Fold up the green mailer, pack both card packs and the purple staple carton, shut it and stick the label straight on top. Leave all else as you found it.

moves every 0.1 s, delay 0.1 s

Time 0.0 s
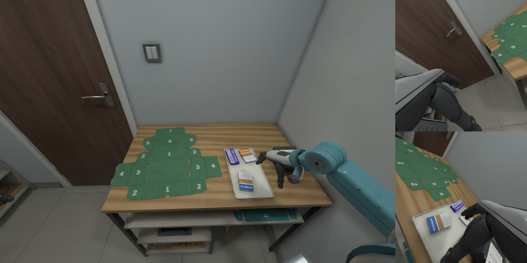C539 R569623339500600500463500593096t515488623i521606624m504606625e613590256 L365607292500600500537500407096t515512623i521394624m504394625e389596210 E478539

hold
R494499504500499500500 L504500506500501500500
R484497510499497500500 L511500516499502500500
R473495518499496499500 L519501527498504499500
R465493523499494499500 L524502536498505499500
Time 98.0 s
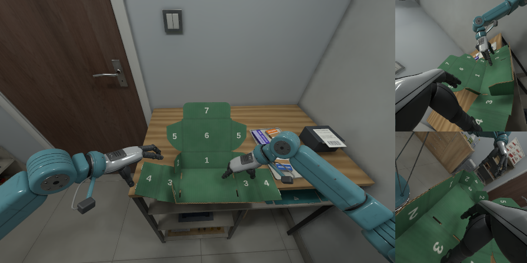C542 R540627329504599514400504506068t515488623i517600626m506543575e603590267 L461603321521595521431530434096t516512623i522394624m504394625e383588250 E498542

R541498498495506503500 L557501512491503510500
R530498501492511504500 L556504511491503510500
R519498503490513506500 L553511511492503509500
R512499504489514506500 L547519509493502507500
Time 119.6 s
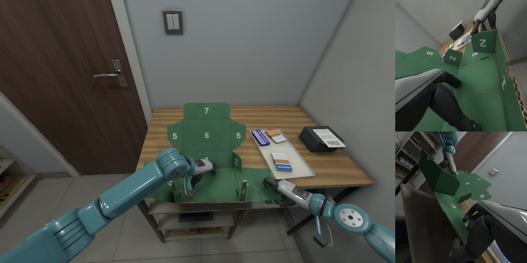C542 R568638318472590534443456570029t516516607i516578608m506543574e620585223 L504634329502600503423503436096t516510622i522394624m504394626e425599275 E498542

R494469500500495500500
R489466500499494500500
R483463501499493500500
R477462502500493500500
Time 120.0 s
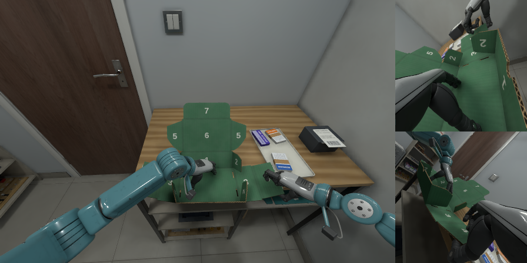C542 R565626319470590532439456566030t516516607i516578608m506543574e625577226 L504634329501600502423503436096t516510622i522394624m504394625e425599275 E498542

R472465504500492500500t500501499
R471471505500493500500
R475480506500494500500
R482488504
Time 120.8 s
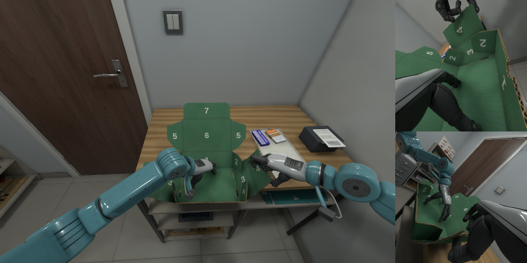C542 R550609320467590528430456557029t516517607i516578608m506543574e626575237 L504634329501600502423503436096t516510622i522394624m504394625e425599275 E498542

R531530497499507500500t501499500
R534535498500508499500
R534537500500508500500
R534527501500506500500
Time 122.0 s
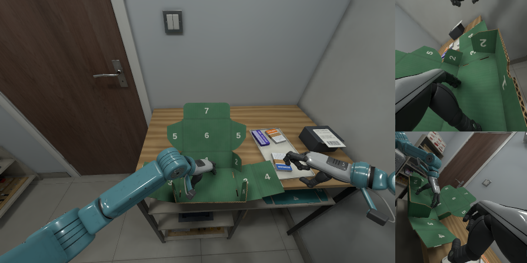C542 R575603319467590530439456566029t516516607i516578608m506543574e630565224 L504634329501600502423502436096t516510622i522394624m504393625e425599275 E498542

R489495511489504515500
R489499510489504515500
R489501510488503515500e501498516
R489502510488503515500e500501515 Lm498501501
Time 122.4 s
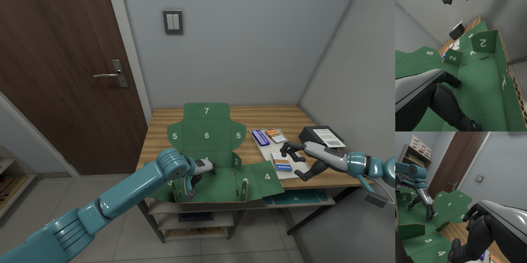C542 R569598322450585518451456575029t516516607i516578608m506543574e631563230 L504634329501600503423503436096t516510622i522394624m504394625e425599275 E498542

R489503510489504515500e497508513
R489503510489504515500e495514510
R489503510489504515500e494516510
R488503509488504515500 Lm499501501
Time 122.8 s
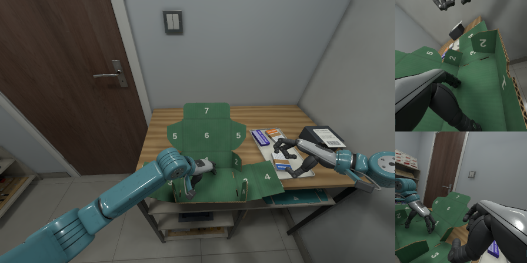C542 R564599325434574508465460584029t516516607i516578608m506543574e630565236 L504634329501600502423503436096t516510622i522394624m504394625e425599275 E498542

R488504509488504515500
R488504509489503515500
R488504509489503515500
R488504510489504515500
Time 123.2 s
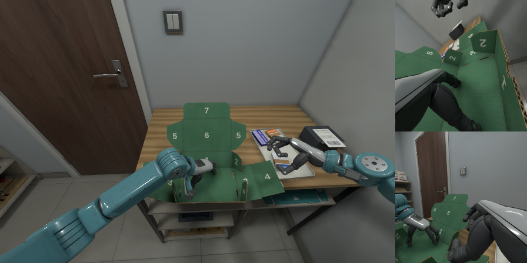C542 R558599328419559500477468592029t516516607i516578608m506543574e627572240 L504634329501600502423503436096t516510622i522394624m504394625e425599275 E498542

R488503509488504515500
R488504509488504515500
R488504509488504515500
R488504509489504515500
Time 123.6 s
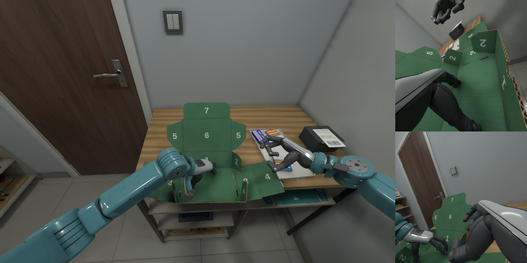C542 R553599331408539497488480597029t516516607i516578608m506543574e623580243 L504634329501600502423503436096t516510622i522394624m504394625e425599275 E498542

R488504509489504514500
R487504508489504514500
R487504508489504514500
R490503507491503512500
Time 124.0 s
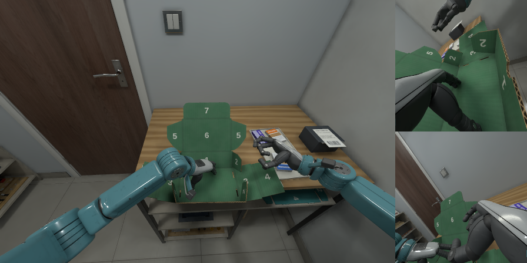C542 R547600334402518497496494600029t516516607i516578608m506543574e618586244 L504634329501600502423503436096t516510622i522394624m504394625e425599275 E498542

R495503504495501506500
R499502502498500502500
hold
hold
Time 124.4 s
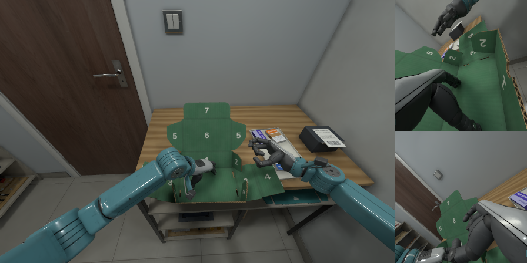C542 R544600336400507498499502600029t516516607i516578608m506543574e615589245 L504634329501600502423503436096t516510622i522394624m504394625e425599275 E498542

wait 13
Lm500501502
hold
hold
hold
Lm499501501
hold
hold
hold
hold
Lm499501501
hold
hold
hold
hold
hold
hold
hold
hold
hold
Rt500499501i500502501m500500501
Rt501492508i500512505m499503511
Rt502477513i501531506m498522532
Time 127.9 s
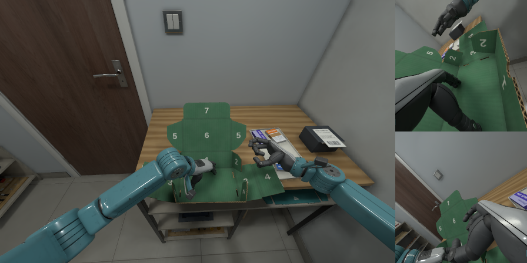C542 R544600336400507498499502600031t516516608i516579608m506543575e616589245 L504634329501600502423503436096t516510622i522394624m504394625e425599275 E498542

Rt501462507i504540500m498561538
Rt498456491i505535495m499575523
Ri504520494m500565501 Lm498501501
Ri502511496
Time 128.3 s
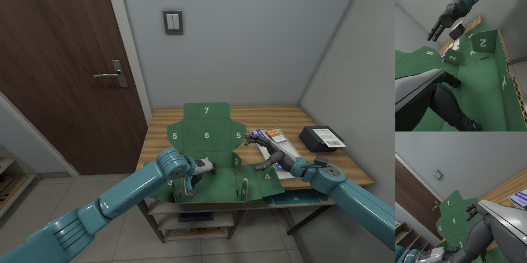C542 R544600336400507498499502600096t516475615i520623610m504608616e616589245 L504634329501600502423503436096t516510622i522394624m504394625e425599275 E498542

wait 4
Lm499501501
hold
R496504500t500505505i500493506m500495505e500500501
R488511499t500511509i500487510m500489509e495505500
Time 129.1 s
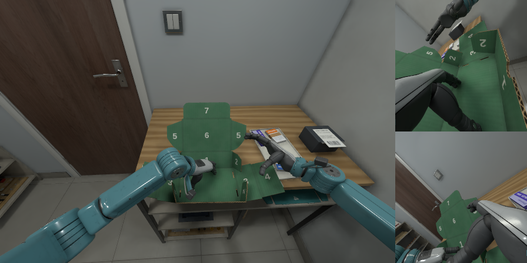C542 R544600336400507498499502600096t515463606i521630607m504630608e616589245 L504634329501600502423502436096t516510622i522394624m504393625e425599275 E498542

R483519497499500500500t500512509i500486511m500488510e491510499
R484525495497500500500t500510507i500488508m500487509e490512498
R490526495494500500500t501506504m500494504e494507498
R495523496492500500500t500504503m500495503e499501499
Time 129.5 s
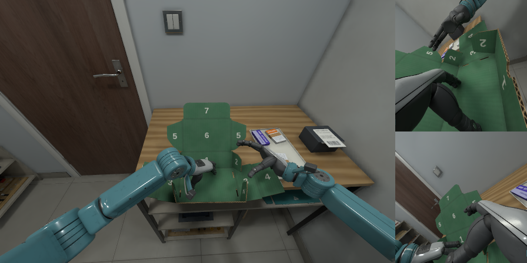C542 R539607334400507498499504600096t515475616i521616619m504617619e613593245 L504634329501600502423502436096t516510622i522394624m504393625e425599275 E498542

R499517495493500500500t500504502
R501511493t500502501i500497501
R501507490t500508502i500489504m499493502
R500506487501500500500t501521505i500482505m498488502
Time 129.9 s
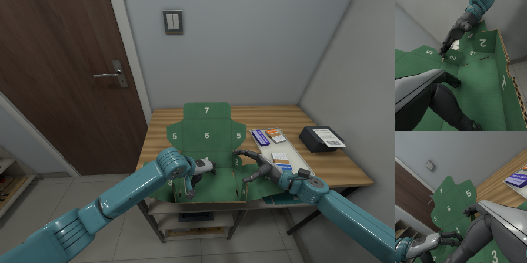C542 R538613332400507498499512599096t515481619i521612621m506614622e612593244 L504634329501600502423502436096t516510622i522394624m504393625e425599275 E498542

R500506486503500500500t500496498i500503499m497500500
R500507486505500500500t500493498
R500509490508500500500m496508498
R500512494512500500500m496504499 Lm499502502
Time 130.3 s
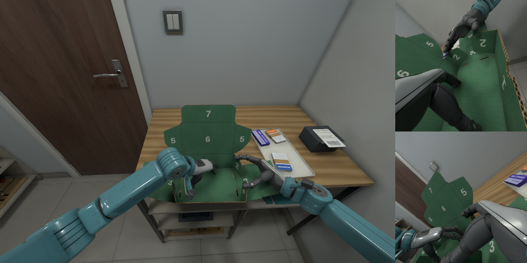C542 R538614326400507499499506600096t515485620i521608622m508611622e611595238 L504634329501600502423502436096t516510622i522394624m504393625e425599275 E498542

R500511498511500500500m495502500
R500508499
R500505501501500500500m494500500
R500505501t495500500m494499500
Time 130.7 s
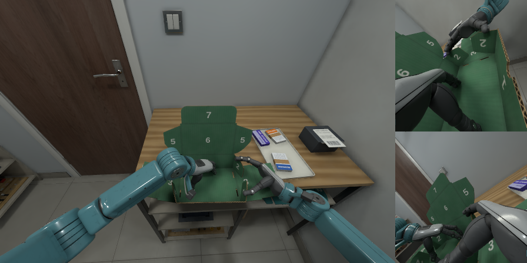C542 R538617324400507500499491600096t519482620i521611621m507615621e604601234 L504634329501600502423503436096t516510622i522394624m504393625e425599275 E498542

Rt494500500m493498500 Lm500502501
Rt493501500m494497501
hold
Rt492501500m494497501
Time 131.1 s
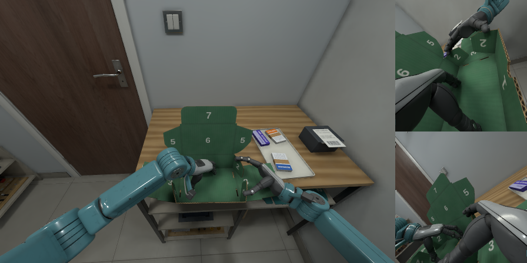C542 R538617324400507500499491600096t519481620i521611621m505614621e604602234 L504634329501600502423503436096t516510622i522394624m504393625e425599275 E498542

hold
Rt491501499m494498500
Rt491501499
Rt490501499
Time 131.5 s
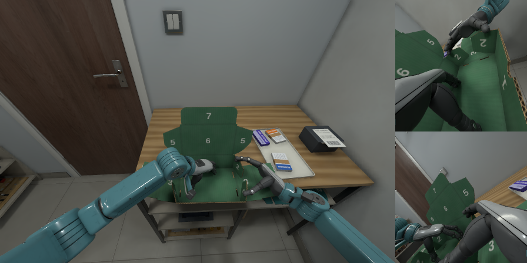C542 R538617324400507500499491600096t518482620i521611621m504612622e604602234 L504634329501600502423502436096t516510622i522394624m504393625e425599275 E498542

hold
hold
Rt490501500 Lm499502502
Rm495500500
Rt489501499
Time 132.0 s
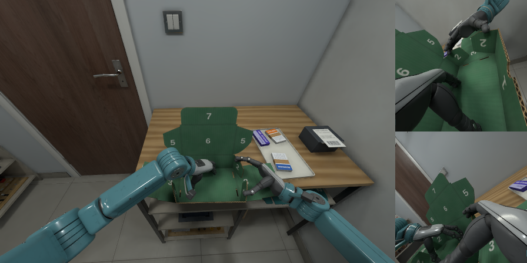C542 R538616324400507500499491600096t517482620i521611621m504612622e604602234 L504634329501600502423502436096t516510622i522394624m504393625e425599275 E498542

hold
hold
Rt489501499m495500500
hold
Rt488501499 Lm499503501
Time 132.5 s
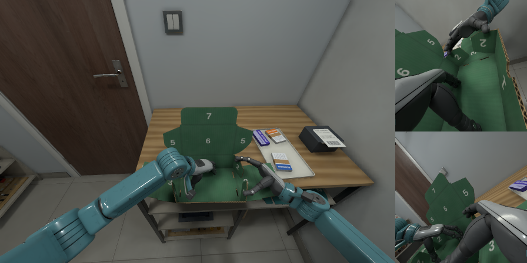C542 R538616324400507500499491600096t516482619i521611621m504612622e604601234 L504634329501600503423503436096t516510622i522394624m504393625e425599275 E498542

hold
Rm495500500
hold
Rm496501500
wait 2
Rt488501500
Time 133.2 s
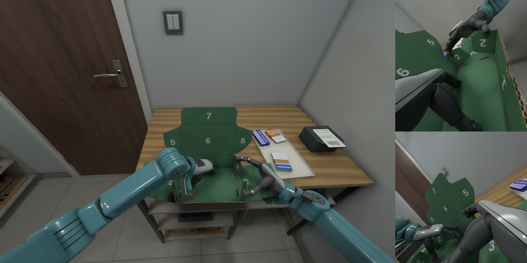C542 R538616324400507500499491600096t516482619i521611621m504613622e604601234 L504634329501600502423503436096t516510622i522394624m504393625e425599275 E498542

Rt488501499m496500499
hold
Rt488501499
hold
Rt487501499
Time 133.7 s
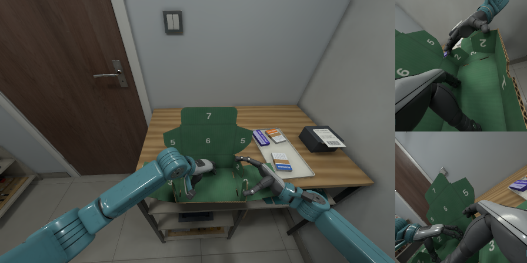C542 R538616324400507500499492600096t516481620i521611621m504613621e605601234 L504634329501600502423503436096t516510622i522394624m504393625e425599275 E498542

Rm496499501
Lm500503501
hold
hold
Rt488502498 L497503498t501492504i499506501m500505501
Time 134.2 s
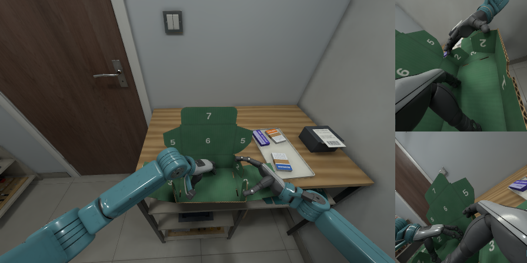C542 R538616324400507500499492600096t515481620i521611621m504613622e605601234 L504634329501600502423502436096t516510622i522394624m504393625e425599275 E498542

L497491498t500484503i499512501m500509501
L496474500t499483502i500515501m500514501
L495458501t499491499i500512500m500511500
L493451501t499495499i500512500m500511500
